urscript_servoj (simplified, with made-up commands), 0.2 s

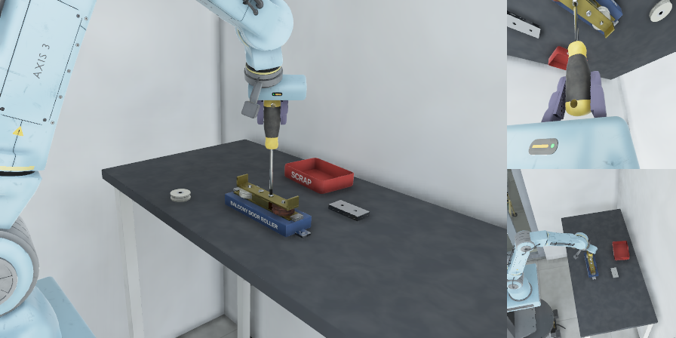R joints 7 17 12 101 5 54 -70, 572 76 214, 28 31 -91, -75 66 -1, 32. Torso joints 433. Base. Camera 9 -577 412, 60 73 -33, 77 -63 1
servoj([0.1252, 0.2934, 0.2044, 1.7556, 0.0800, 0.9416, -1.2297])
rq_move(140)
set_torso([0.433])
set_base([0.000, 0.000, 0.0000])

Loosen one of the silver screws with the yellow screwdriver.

servoj([0.2282, 0.3475, 0.2980, 1.6961, 0.0444, 1.1128, -1.6166])
rq_move(255)
set_base([0.000, 0.000, -0.0001])
